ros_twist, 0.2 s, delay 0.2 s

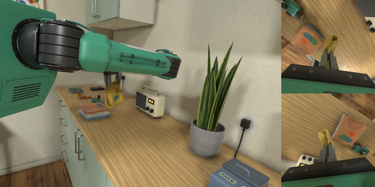R 547 -124 230, 14 0 -99, 4 100 0, 6. L 669 -126 228, -14 0 -99, -3 -100 0, 6. Camera -289 -594 436, 92 30 -25, 33 -94 8

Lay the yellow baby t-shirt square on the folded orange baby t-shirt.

right_twist: {linear: {x: 0.029, y: 0.009, z: -0.001}, angular: {x: -0.01, y: 0.02, z: 0.40}}
right_gripper: {position: 0.004}
left_twist: {linear: {x: 0.021, y: 0.057, z: -0.001}, angular: {x: 0.00, y: -0.02, z: 0.43}}
left_gripper: {position: 0.004}
